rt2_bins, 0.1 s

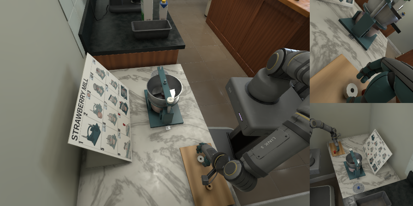R 355 268 44, 0 0 -100, 17 -99 0, 38, tips 13 14 104, 20 65 105, 6 65 105. Base. Camera 566 455 666, -2 -60 -80, -100 0 3

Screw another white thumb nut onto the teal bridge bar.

0 128 128 125 128 128 128 156 128 130 128 128 126 128 128 126 128 128 128 128
